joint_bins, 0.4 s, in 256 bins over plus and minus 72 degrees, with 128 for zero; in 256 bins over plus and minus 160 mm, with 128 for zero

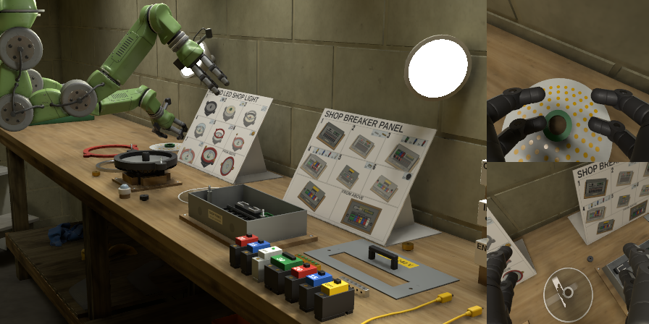R joints 13 -10 97 53 31 -120 140, 592 -364 336, 61 -33 -72, -47 -88 0, 126, tips 18 -74 147, 18 74 147, -18 74 147, -18 -74 147. L joints 10 37 19 37 147 56 -80, 803 380 50, 65 34 -68, 47 -88 0, 47, tips 18 31 130, 18 -32 130, -18 -32 130, -18 32 130. Torso joints 699. Base. Camera -355 -2041 544, 51 83 -22, 85 -52 0

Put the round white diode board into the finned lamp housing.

128 128 128 128 128 128 128 255 128 128 128 128 128 128 128 128 128 128 128 128 130 128 128 128 130 127 126 95 128 128 128 128 128 128 128 128 128 128 128 128 128 128 128 128
